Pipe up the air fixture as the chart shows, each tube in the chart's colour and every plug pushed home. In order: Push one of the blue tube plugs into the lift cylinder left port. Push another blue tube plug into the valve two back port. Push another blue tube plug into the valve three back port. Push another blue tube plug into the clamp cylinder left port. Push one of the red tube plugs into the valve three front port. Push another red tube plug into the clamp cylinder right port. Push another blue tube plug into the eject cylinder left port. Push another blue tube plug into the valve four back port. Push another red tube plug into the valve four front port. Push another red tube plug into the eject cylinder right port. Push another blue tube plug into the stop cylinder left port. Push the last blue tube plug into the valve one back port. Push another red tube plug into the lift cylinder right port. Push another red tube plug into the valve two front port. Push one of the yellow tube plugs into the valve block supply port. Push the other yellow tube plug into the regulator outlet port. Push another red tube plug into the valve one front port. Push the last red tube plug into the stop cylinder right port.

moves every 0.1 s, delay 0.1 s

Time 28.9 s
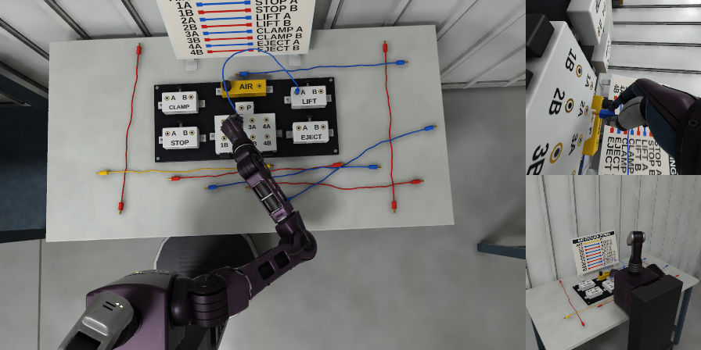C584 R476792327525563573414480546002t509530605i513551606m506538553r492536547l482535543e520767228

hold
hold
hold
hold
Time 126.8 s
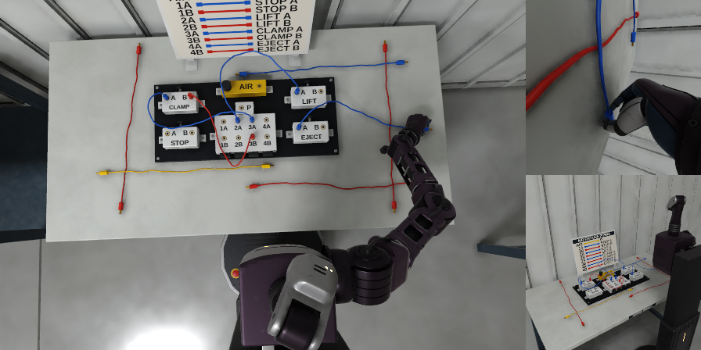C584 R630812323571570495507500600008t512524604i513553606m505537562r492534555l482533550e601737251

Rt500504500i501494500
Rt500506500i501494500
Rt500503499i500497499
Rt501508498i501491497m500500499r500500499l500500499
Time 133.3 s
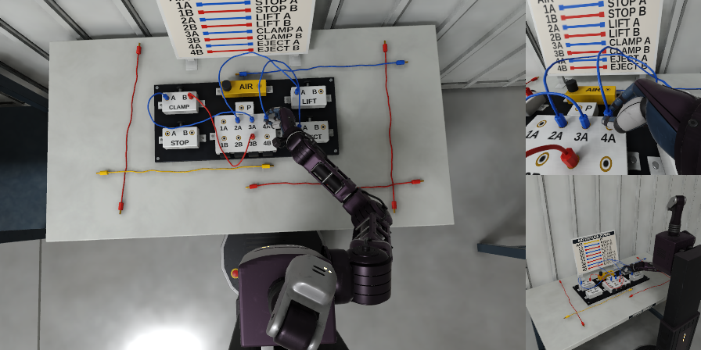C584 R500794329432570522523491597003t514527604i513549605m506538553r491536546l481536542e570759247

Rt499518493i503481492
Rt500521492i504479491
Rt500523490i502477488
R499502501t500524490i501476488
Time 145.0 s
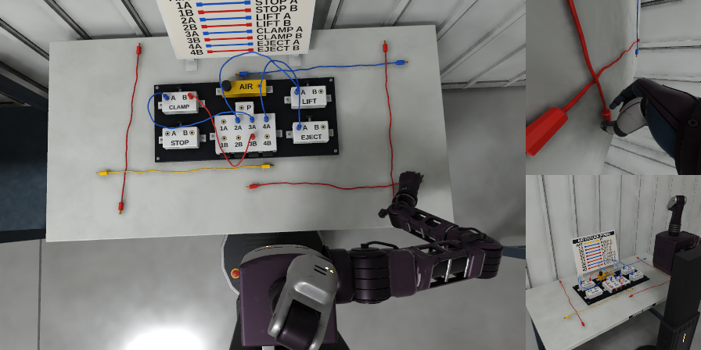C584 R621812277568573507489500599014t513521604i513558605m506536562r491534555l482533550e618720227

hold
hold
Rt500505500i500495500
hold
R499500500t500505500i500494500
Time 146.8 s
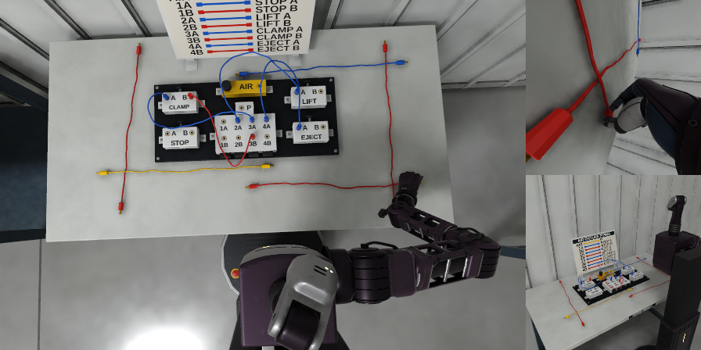C584 R621812277568573507489500599003t513527604i513549605m506537556r492534551l482533546e618720227

R490474503501500501500t501512496r500501498l500501498
R484466505501501505500i501488496m500501499r500501498
R474461508501502510500
R463459512500503516500t502514496i502486495m500501499r500501499l500501499
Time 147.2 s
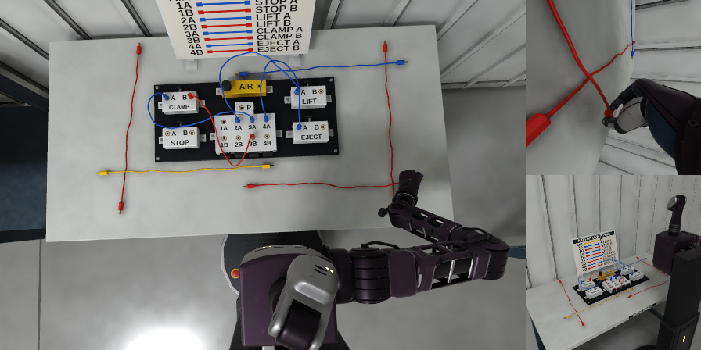C584 R617802279565576507490499599003t513528604i513549606m506537554r492535548l482534544e621711227

R453461516501503520500t502516494i503484493
R447465518501503521500t502519493i503481492
R443469519501504522500t503521492i504479491r500501499
R442471519501504522500t503523491i502477489
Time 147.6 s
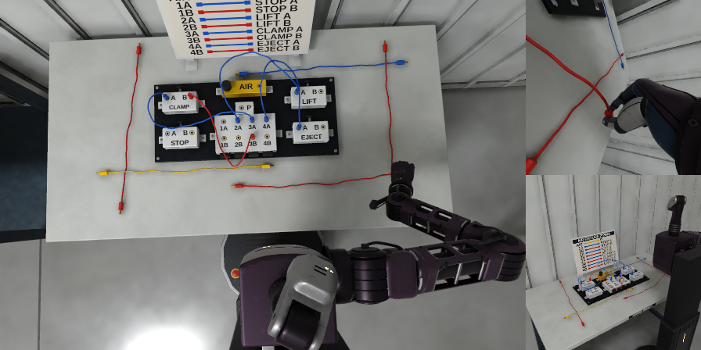C584 R599788284544590506495496600002t512528604i518549606m506538553r492535547l482535543e622705229

R442472519501504522500t505524490i501476488
R442472518501504522500
R443472518501504522500
R442472518501504522500
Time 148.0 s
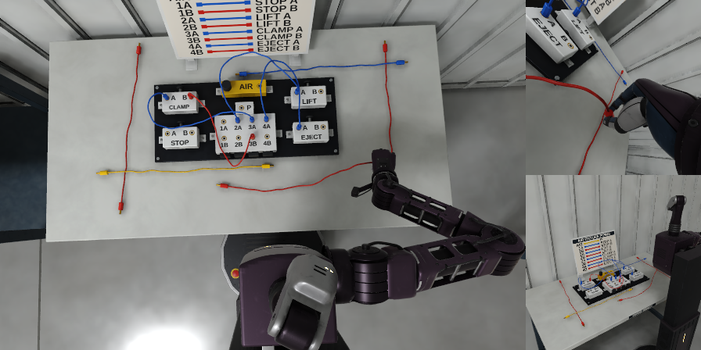C584 R576778291517598506502494600002t512528604i513549605m506538553r492536547l481535543e621710233

R443473518501503522500
R442473518501503522500e487525522
R441477519501504522500e483529525
R440482519501504522500
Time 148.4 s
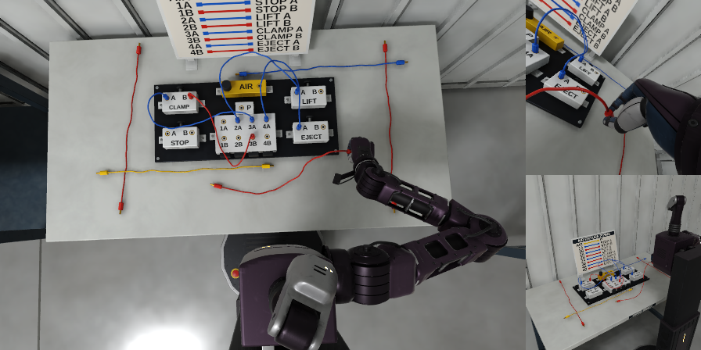C584 R554768298489599507509494599002t512528604i513549605m506538553r492536547l481535543e615720241

R438490520501504523500
R438496519502504522500
R437500519502504522500
R437502519502504522500e458538516
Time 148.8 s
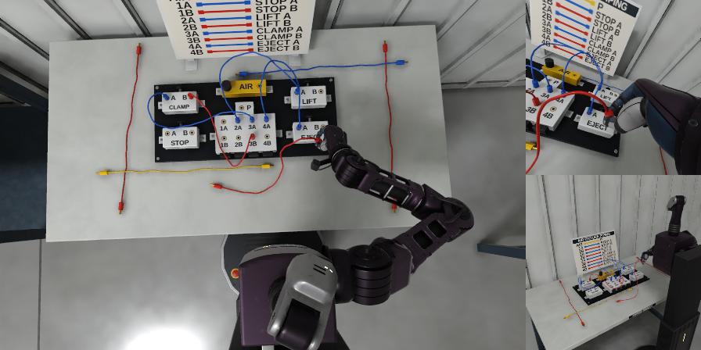C584 R530764306461592510516496599002t512528604i513549605m506538553r492536547l481535543e602736250

R439507519501504522500t506525489i505477488
R442516518501504522500
R453526513501503518500
R469534508501502512500
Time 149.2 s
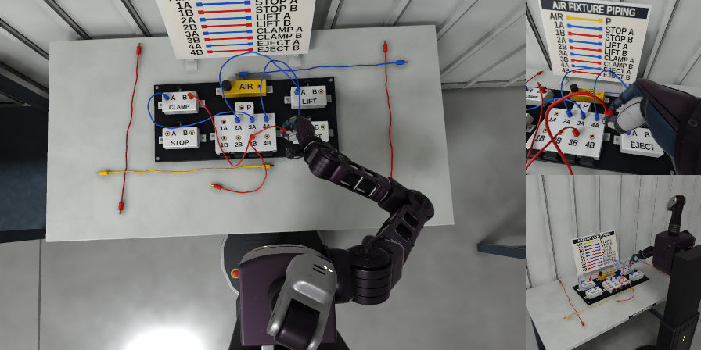C584 R507767314437577513521500598003t514528604i513548605m506538553r492536547l482535543e586749252

R485537503501502506500
R495537501t501525489e493510487
R499533499
R500526499t500521491i504480491
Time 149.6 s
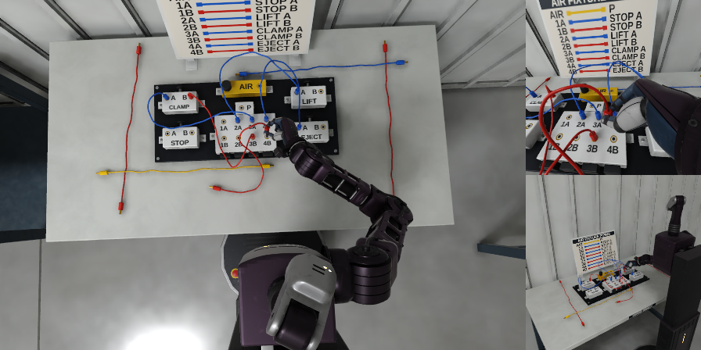C584 R501780316432571515523501597002t515528604i513548605m506538553r492536547l482535543e581754248

R500520499t500514495i502487495m500500499
R500517500t500511496i502490496
R500517500
R499517500500500500500t499511496i502489496
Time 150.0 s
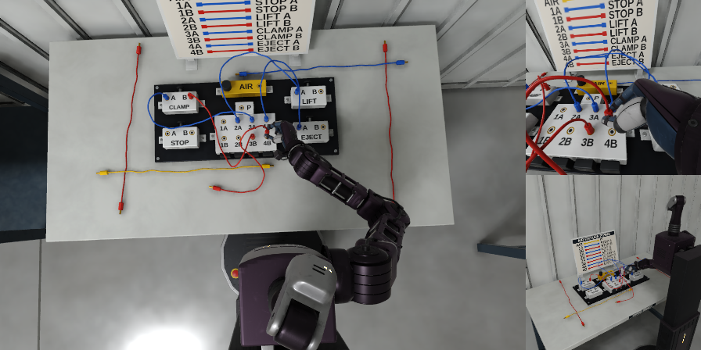C584 R501788315432572515523501597003t515528604i513549605m506538552r492536547l482535543e580756245

R499513500t499511497i502488496
hold
hold
hold
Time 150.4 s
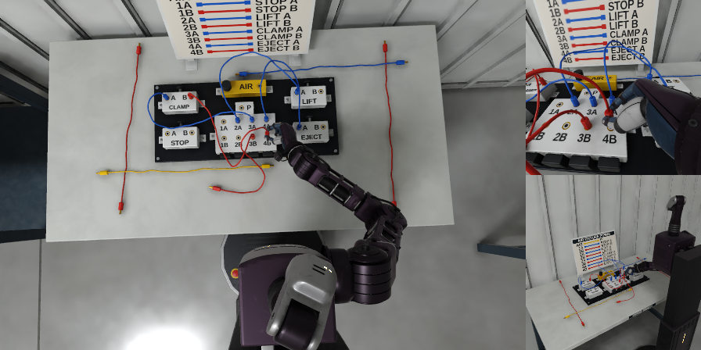C584 R501793315432571515523501597003t513528604i514549605m506538552r492536547l482535543e579756244

hold
hold
hold
hold
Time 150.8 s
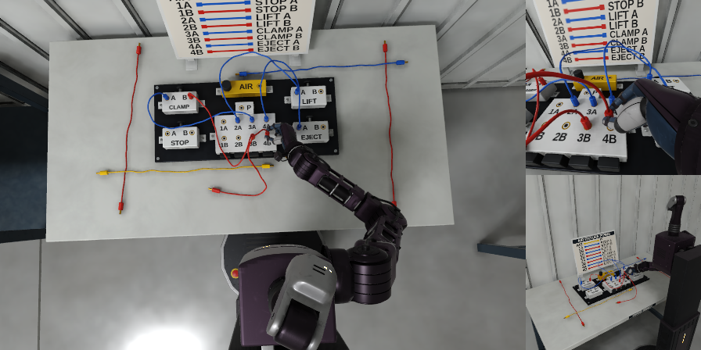C584 R501793315432571515523501597003t513528604i514549605m506538552r492536547l482535543e579756244

hold
hold
hold
R499500499
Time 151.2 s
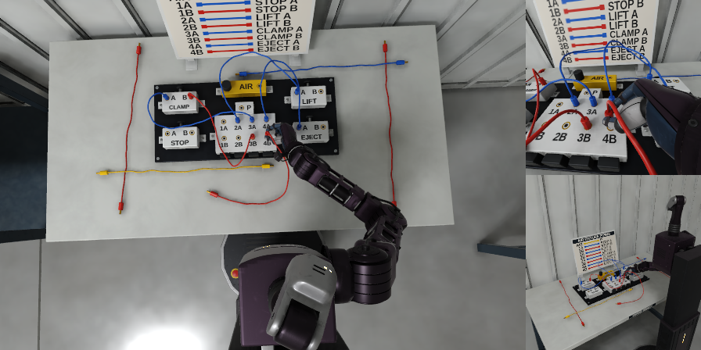C584 R501793315432571515523501597003t513528604i514549605m506538552r492536547l482535543e579756244

R499501499t502512496
R499502499501500501500
R499503499
R499504499
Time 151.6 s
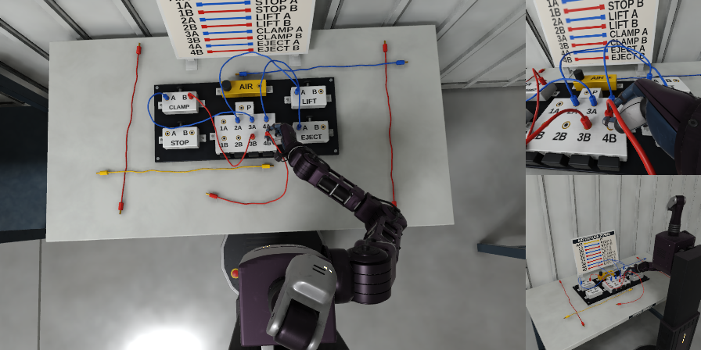C584 R501793315431571515523501597003t513528604i514549605m506538552r492536547l482535543e579757244

R499505499
R499506500
hold
R499502500
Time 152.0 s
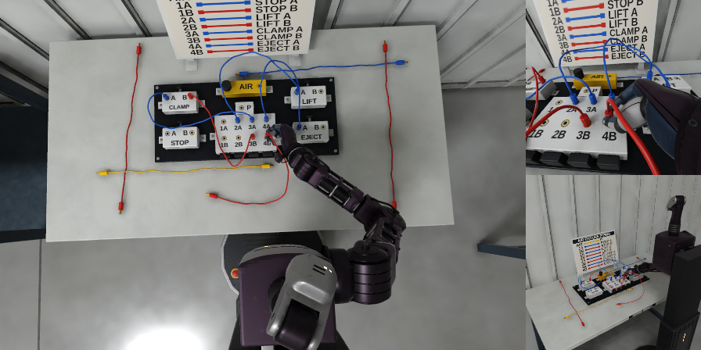C584 R501795315431571516523501597003t513528604i514549606m506538552r492536547l482535543e578757243

hold
hold
hold
R499503500
R499505500
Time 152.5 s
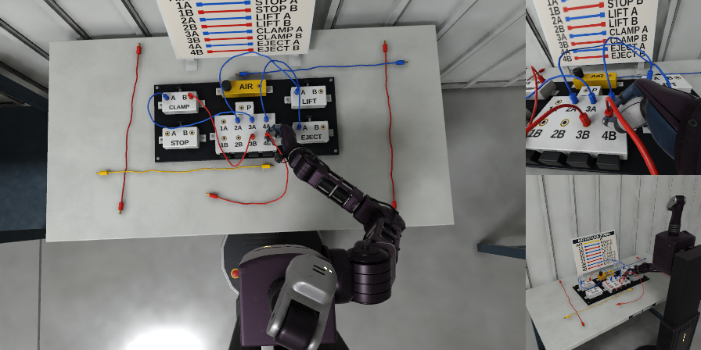C584 R501795315431571516523501597003t514528604i514549606m506538552r492536547l482535543e578757243

R499506500t502512496i502487495m500500501
R499506500t501515495i502485494
R499506500t501517494i502482493
Rt501520492i503480491
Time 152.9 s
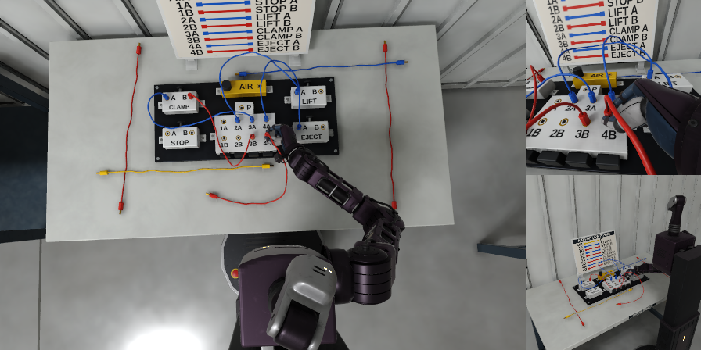C584 R501797315431570516523500597003t515528604i514549605m506538553r492536547l482535543e577758243

R499505499t501522491i504478490
R499506498t501524489i505476488
R499507498
R499508499t501523490
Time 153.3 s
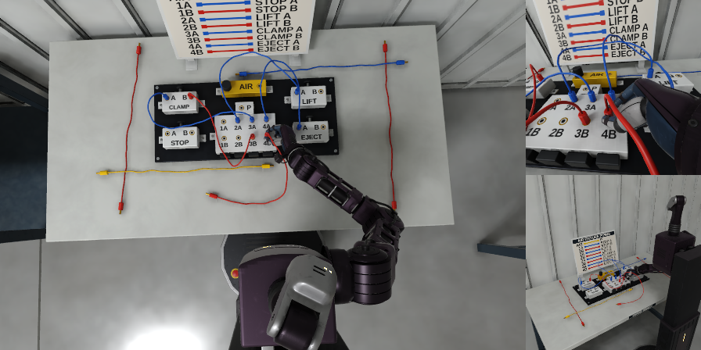C584 R501797315431570516523500597002t515529604i514549605m506538553r492536547l482535543e577758242

R499510499
R499511498
R499512498
R499513498
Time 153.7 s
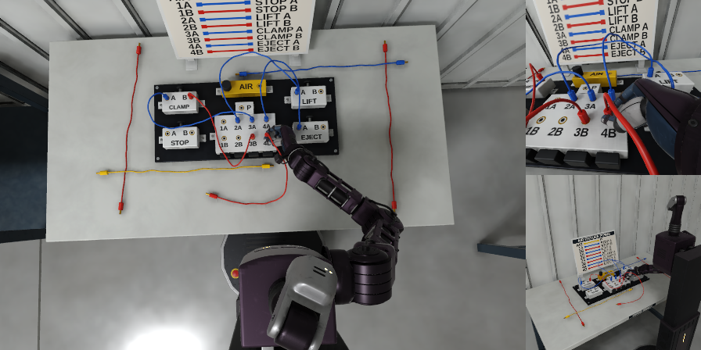C584 R501798315430570516523500597002t517529604i513549605m506538553r492536547l482535543e577758242

R498512499t498523490
R498511498
hold
hold
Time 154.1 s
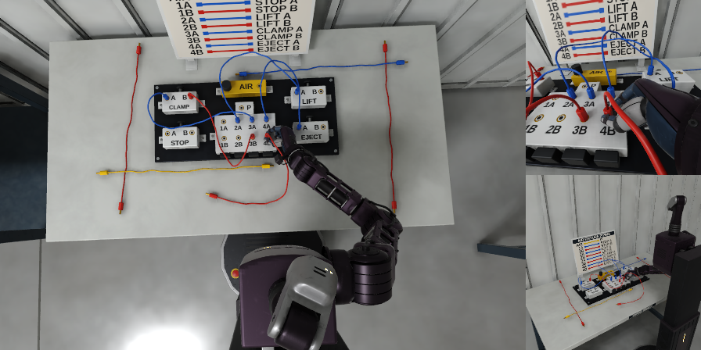C584 R501800315430570517523500597002t517529604i513549605m506538553r492536547l482535543e576759241

hold
R498505499
R498501500e503498505
R498499500
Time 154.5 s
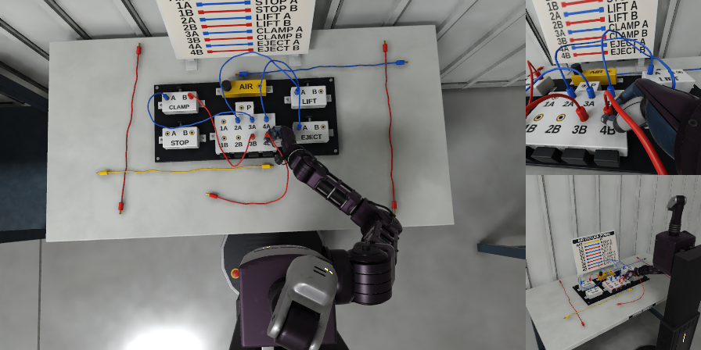C584 R501799315431570516523500597002t517529604i513549605m506538553r492536547l482535543e576759242

R499498500t499518493i503481492
R499498500t500506498i501493498
Rt501499500i499501500
Rt501497500i497503500
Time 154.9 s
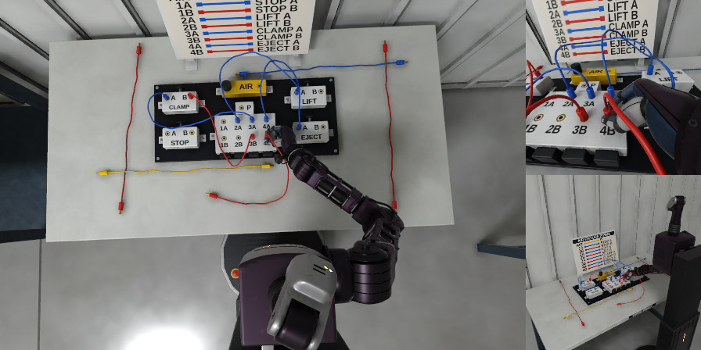C584 R501799315431571516523501597004t516527604i515550606m506538553r492536547l482535543e577758243

Rt502496500i499505500
Rt499494500i498507499m500499504r500499504l500499503
Rt497495500m500500505r500499503
Rt496497500i499503500m499500505r500498506l501498505
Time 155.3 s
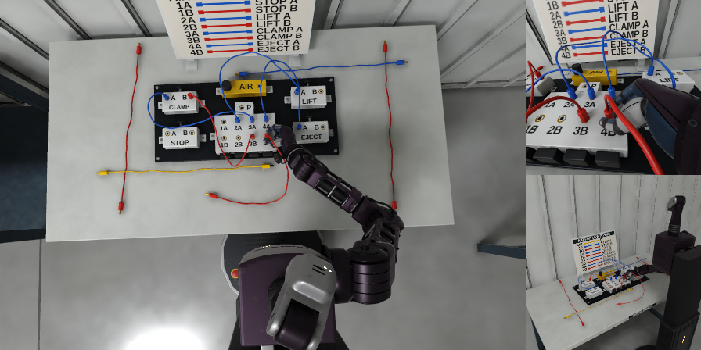C584 R501799315431571516523501597013t516522604i513557605m506537556r492535550l481534545e577758243

Rm499500505r500500503l500500503
Rm500499503r500500503l500500502
R499501500m500499503r500500502l500500501
Rm500500502l500500501
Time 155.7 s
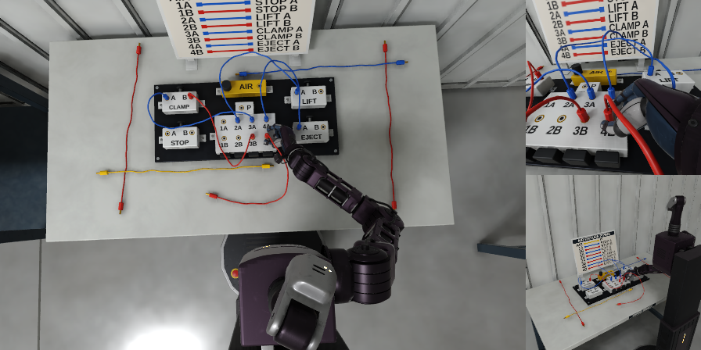C584 R501799315431571516523501597014t513520604i513558606m505536561r492535554l482534548e577758243

hold
Rr500499501l501499502
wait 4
R499500499
hold
hold
hold
R505492498
R510482497
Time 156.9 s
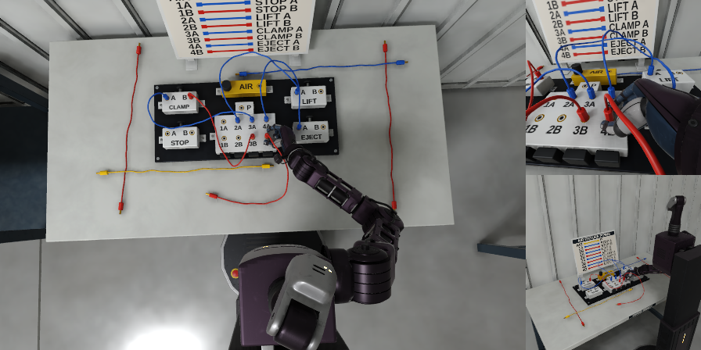C584 R501799315431571516523501597014t513520604i513558606m505537562r492533555l482533550e578758243

R514469497
R513460497
R510448497
R507442496501498499500e522480514
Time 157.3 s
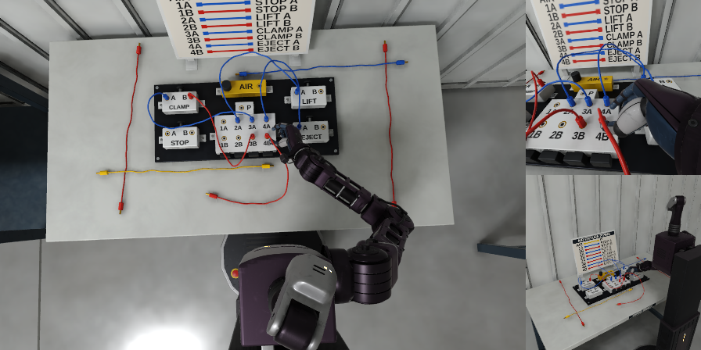C584 R506787314431571516523501597014t513520604i513558606m505537562r492533555l482533550e586753244

R501444493508491498500e522478514
R495454489516484496500e521479511
R487467484522477494500
R480478480525474493500
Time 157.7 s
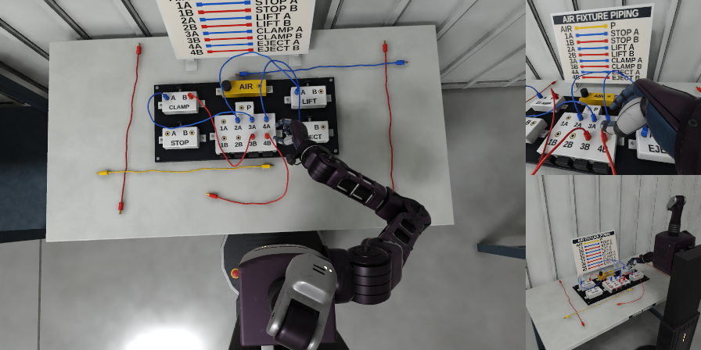C584 R506767311432571516510487599014t513520604i513558606m505537562r492533555l482533550e594746248

R475486476526473493500
R473492475526473493500
R473496473526473493500
R474499474526473493500
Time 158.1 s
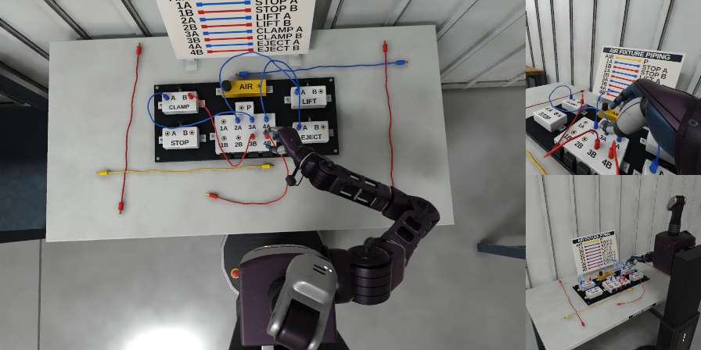C584 R497762302433573517474456586014t513520604i513558606m505537562r492533555l482533550e595744249

R473500473526472494500
R473500474526473493500
R473500473526473493500
R473502474526473493500
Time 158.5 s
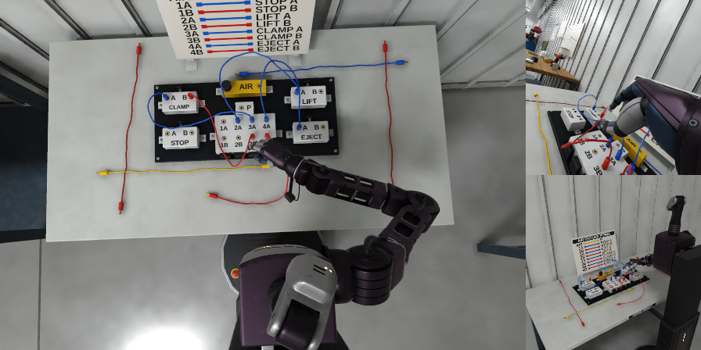C584 R488762292434573519444436552014t513520604i513558606m505537562r492533555l482533550e594742255

R475509475525472493500
R477516478526472493500
R479522480526472492500
R480525481526473492500
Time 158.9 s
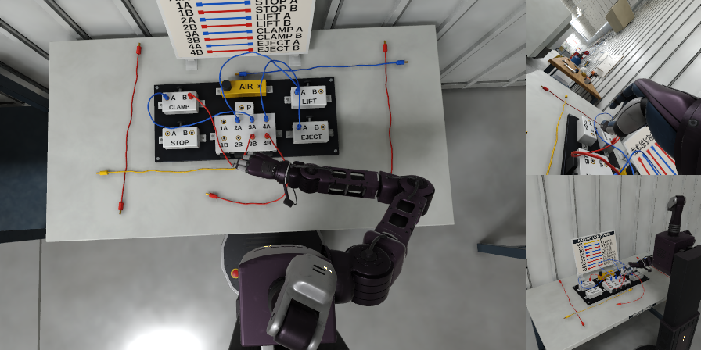C584 R479765283434572520427432505014t513520604i513558606m505537562r492533555l482533550e588737266

R480526481526473492500
R481527481526473492500
R481526481526473492500
R481527481526473492500
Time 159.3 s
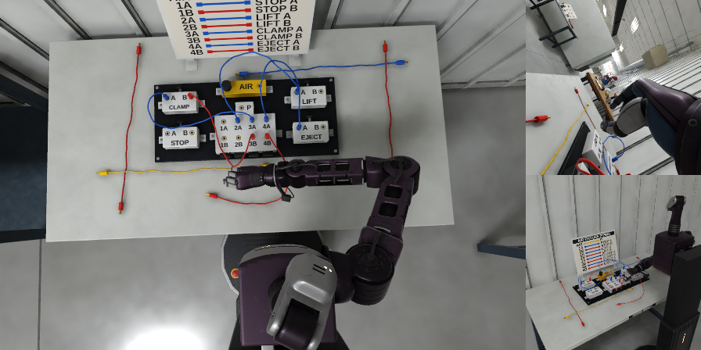C584 R472775276434572522428446457014t513520604i513558606m505537562r492533555l482533550e577733278

R482527482526473492500
R483529484526473492500
R485530485526473492500
R485532487525474492500
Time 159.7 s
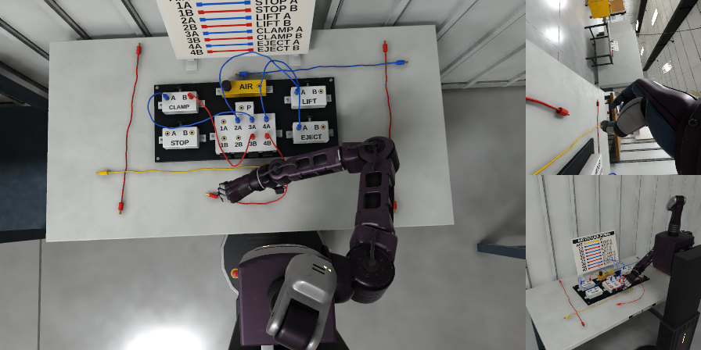C584 R465786269433570523446474420014t513520604i513558606m505537562r492533555l482533550e561727288

R486536490520479494500
R486539493514485496500
R490536496507493497500
R493528499
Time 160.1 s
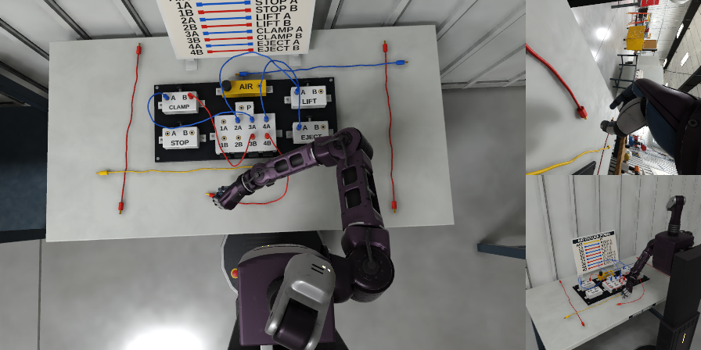C584 R460800266431569522468499405014t513520604i513558606m505537562r492533555l482533550e547729288

R497516500500500499500
hold
R499501499
hold
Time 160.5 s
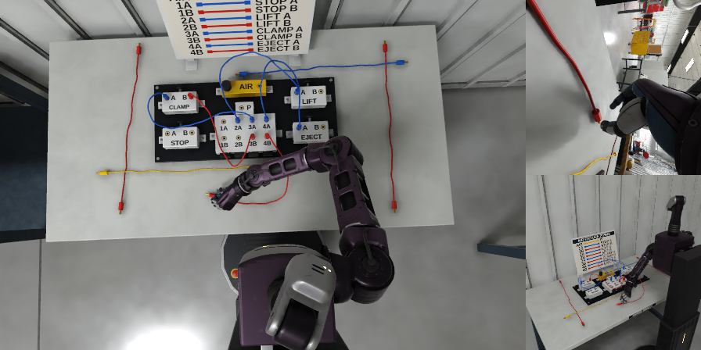C584 R459806266432570522469500405014t513520604i513558606m505537562r492533555l482533550e545732286

hold
R497505500e501508495
R495510501e499513491
R495514501501500500500e497514489
R496512501e496511491
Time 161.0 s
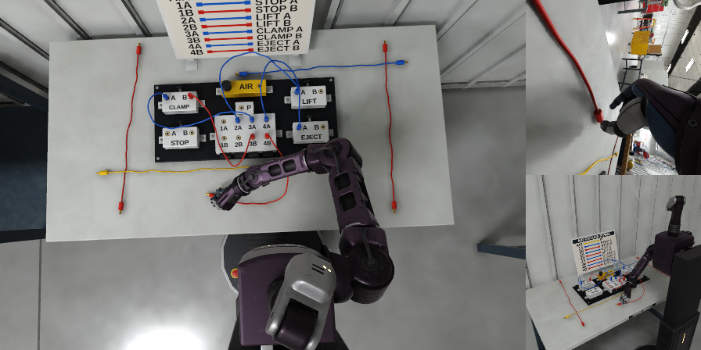C584 R458808266432570522469500405014t513520604i513558606m505537562r492533555l482533550e545736284

R496511500e497510492
R497509500e497508494
R498506500e498505496
Re499502499
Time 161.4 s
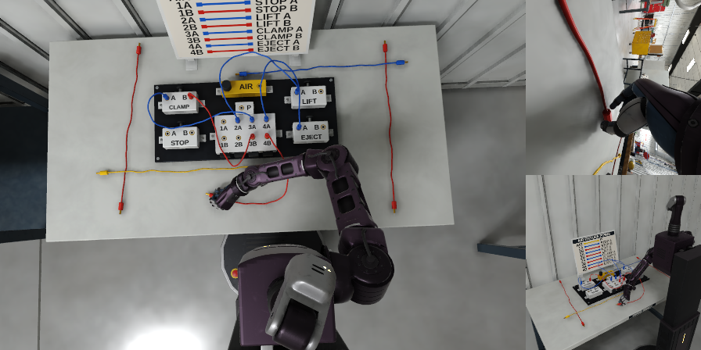C584 R456812267432570522469501405014t513520604i513558606m505537562r492533555l482533550e544739281

hold
hold
hold
Rt500504500i500494500
hold
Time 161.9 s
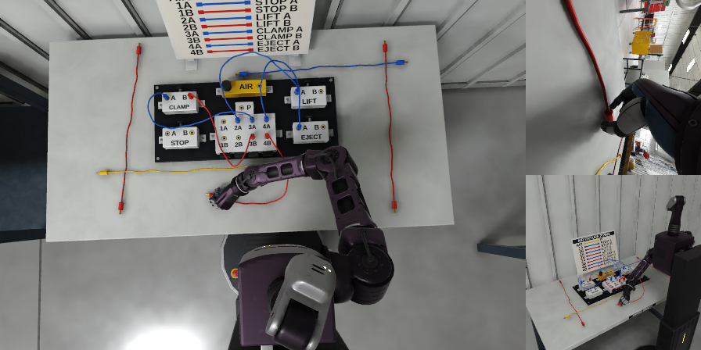C584 R456812267432570523469501405013t513521604i512557606m505537562r492533555l482533550e544739281

Rt500504500i501493499
Rt500504500i501493499
Ri501494500
Rt500504500
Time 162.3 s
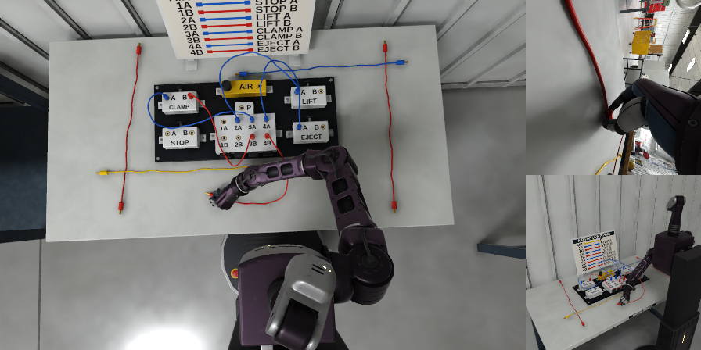C584 R456812267432570523469501405005t513526604i513550606m505537562r492533555l482533550e544739281

Rt500502499i500497499
Rt501509497i502492496m500500498r500501499l500500498
Rt501513495i502487494m500500497r500500497
Rt500508498i501492497l501500498
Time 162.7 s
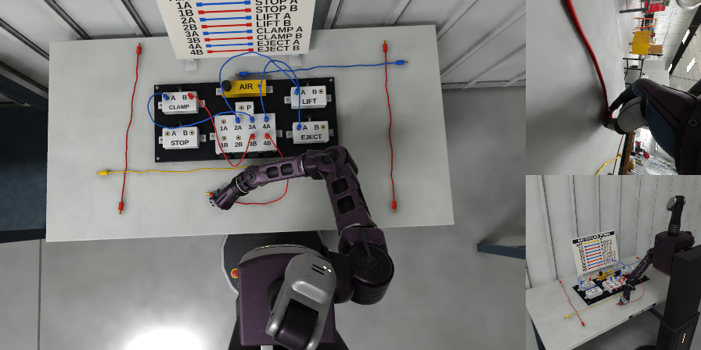C584 R456812267432570523469501405003t513527604i513549605m505537561r492534554l482533549e544739281

Rt501505499i501495499m500500497r500500498l501500498
Rt501505499r500500498
Ri501495498m500500497r500500498l500500498
Rt501507498i501494498r500500498l500500498
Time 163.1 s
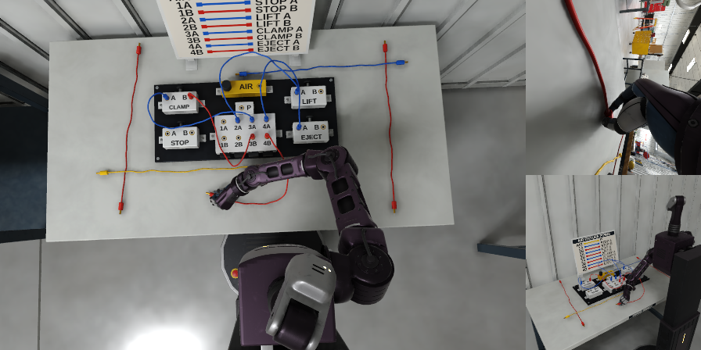C584 R456812267432570523469501405004t513526604i513549605m505537557r492533551l483533547e544739281

Ri501495498m500500497r500500498l500500498
R500499499t501508498i501493498
R502490501t501510497i501491497m500500498r499501498l500501499
R505479503499500500500m500501498l500501499
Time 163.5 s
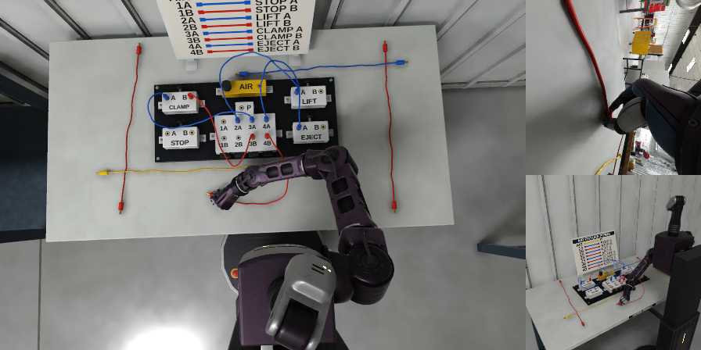C584 R457811267432570523469501405004t513527604i513549605m505537555r492534549l482533545e544738282

R508468506496503500500t501510497i502490496
R511461507491507499500r500501499l500501499
R513451509483514498500t501512497i502489496
R517444512476520497500t501514496i502486495r500501499l500501499
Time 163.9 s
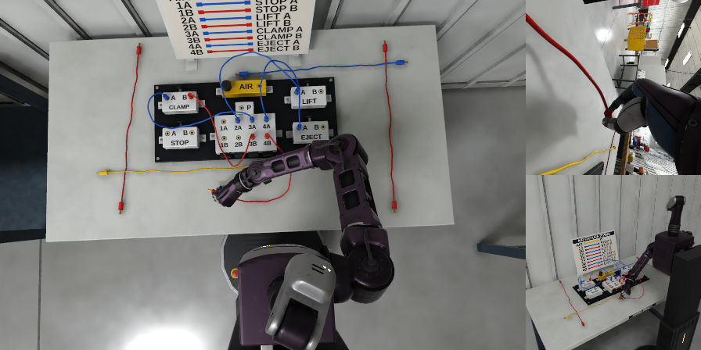C584 R461797270435573521461491409004t513527604i514549605m505538553r492535548l482534544e551728289

R524444516472524496500t501517494i502484494r500501499
R530447520470525496500t502519493i503481492
R536451524469525496500t503521491i504479490
R539455526469525496500t503523490i504477489r500501500
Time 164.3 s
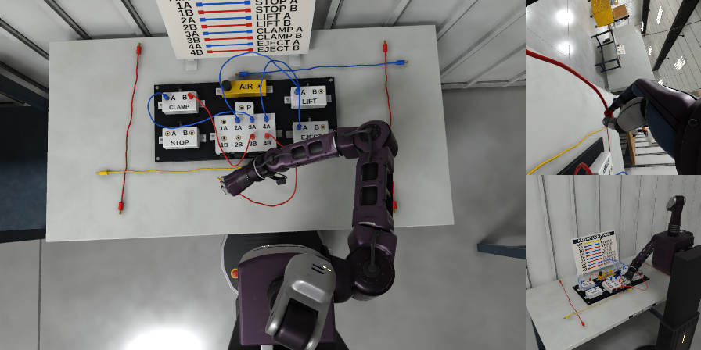C584 R472777276444582511434464435003t513528604i514549605m505538553r492536547l482535543e568715292

R542460529469526496500
R545468531469526496500
R549480533470526496500t504522491i503477488
R553491535469525496500
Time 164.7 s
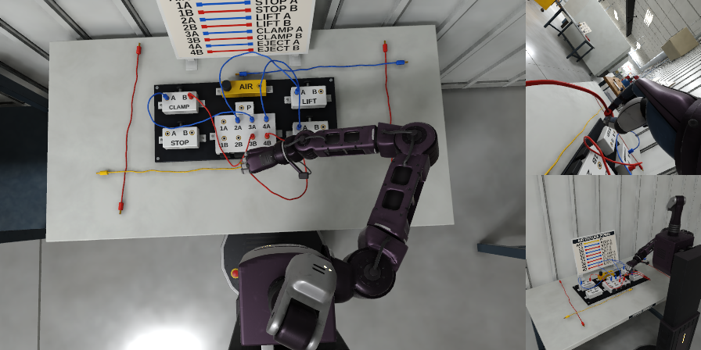C584 R490764287450586495416450478002t512529604i515549605m505538553r492536547l482535543e587706286

R555498536470525496500
R555500537470525496500
R555501536470526495500
R554501536470525495500t504520492i503479490
